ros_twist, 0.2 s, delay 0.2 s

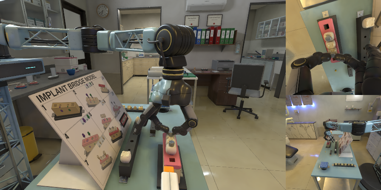R 897 -39 966, 0 0 -100, -99 16 0, 8, tips 0 -18 157, 30 103 172, 0 13 160, -30 103 172. Camera 917 -481 1224, -23 93 -29, 97 23 -1

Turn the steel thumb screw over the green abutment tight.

twist: {linear: {x: -0.002, y: -0.004, z: 0.000}, angular: {x: 0.00, y: 0.00, z: 0.14}}
gripper: {position: 0.009}
thumb: {thumb_x: 0.000, thumb_y: -0.015, thumb_z: 0.000}
index: {index_x: 0.000, index_y: 0.000, index_z: 0.000}
middle: {middle_x: 0.000, middle_y: 0.023, middle_z: 0.007}
ring: {ring_x: 0.000, ring_y: 0.000, ring_z: 0.000}
